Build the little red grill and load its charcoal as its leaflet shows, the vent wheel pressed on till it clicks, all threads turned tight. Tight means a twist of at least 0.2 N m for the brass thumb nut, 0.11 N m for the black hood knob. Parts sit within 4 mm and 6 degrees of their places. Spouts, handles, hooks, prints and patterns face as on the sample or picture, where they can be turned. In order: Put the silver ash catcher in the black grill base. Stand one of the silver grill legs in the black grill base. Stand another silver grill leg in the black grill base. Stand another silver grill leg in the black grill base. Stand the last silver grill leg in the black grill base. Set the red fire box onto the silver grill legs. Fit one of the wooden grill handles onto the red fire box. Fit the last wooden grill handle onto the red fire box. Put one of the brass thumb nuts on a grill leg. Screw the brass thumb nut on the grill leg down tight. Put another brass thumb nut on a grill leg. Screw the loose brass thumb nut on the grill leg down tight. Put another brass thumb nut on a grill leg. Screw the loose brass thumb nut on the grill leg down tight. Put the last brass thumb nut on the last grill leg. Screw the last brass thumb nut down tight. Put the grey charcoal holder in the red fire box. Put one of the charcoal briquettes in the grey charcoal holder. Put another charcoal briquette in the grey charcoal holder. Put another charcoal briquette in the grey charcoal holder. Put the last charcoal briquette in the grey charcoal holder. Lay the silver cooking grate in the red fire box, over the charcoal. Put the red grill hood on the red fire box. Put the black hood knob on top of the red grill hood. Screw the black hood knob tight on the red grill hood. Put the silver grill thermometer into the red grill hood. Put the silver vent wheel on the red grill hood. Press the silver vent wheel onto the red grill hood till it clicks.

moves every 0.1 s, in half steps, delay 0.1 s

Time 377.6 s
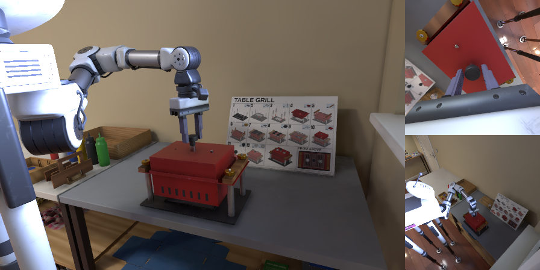C516 R490559428500600498427499431042e408497468

R500500500500500500460
R500500500500502500460
R500500500500500500460
R500500500500500500461
hold
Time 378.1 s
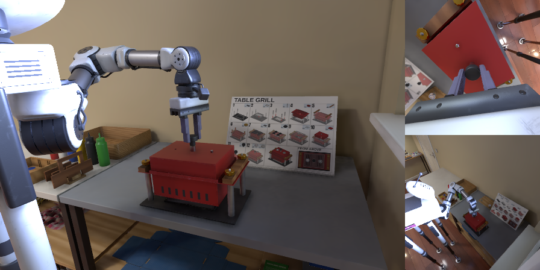C516 R489558428500600499428499431032e408496468

hold
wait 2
R500500500500544500500e506528513
R500500500500588500500
R500500500500614500500
R500500500501616498500
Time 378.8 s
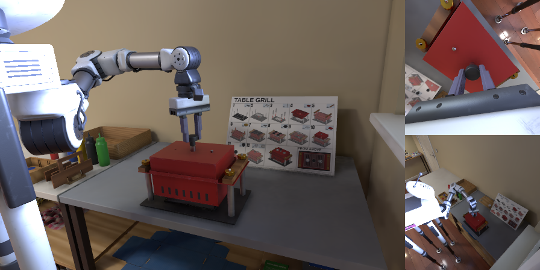C516 R489558428500600499411499454032e409501470

R498500499499616497500e513558517
R500500500498614499500
R500500500499614497500
R500500500499614497500e502522505
R500500500499616497500e501514503
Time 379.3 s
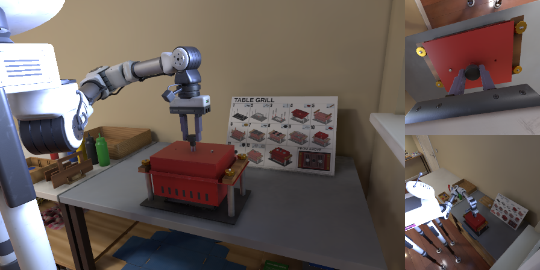C516 R489558428500600499418501558032e413514474

R500500500499616497500e494498500
R500500500499616497500e497506501
R500500500497616497500e494502500
R503500499496616499500e499508502
R503500499496614499500e498498499
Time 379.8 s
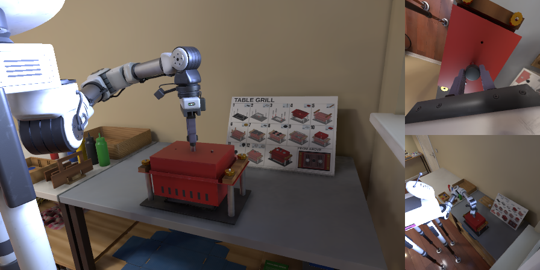C516 R489558429500600499504501600032e413514474

R503500499496614499500e500502500
R500500500498616499500e498498499
R500500500498616499500e497504501
R500500500498616499500e501512503
R501500498498614499500e500502500
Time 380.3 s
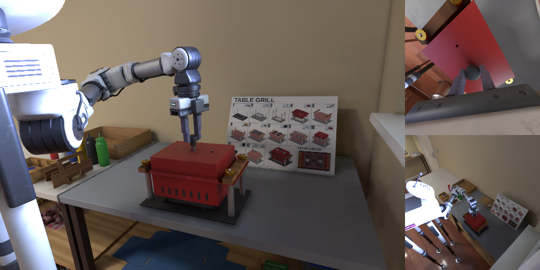C516 R490559429500600499581500559032e413514474

R501500498498614499500e502504501
R501500498498616499500e499492497
R501500498500616500500
R500500500500616500500e500498500
R500500500498616499500e502506501
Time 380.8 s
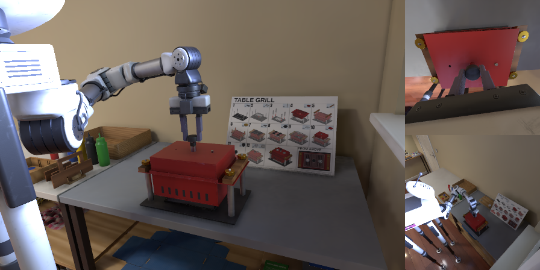C516 R490559428500600499594499465032e413514474

R500500500500614500500e498494499
R501500498500614500500e504504501
R501500498499616497500
R499500497499612497500
R498500499498596499500
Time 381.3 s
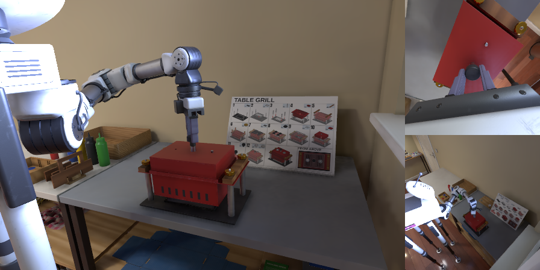C516 R490559428500600499512499401032e414518475

R498500499498572499510
R500500500498542499509
hold
hold
hold
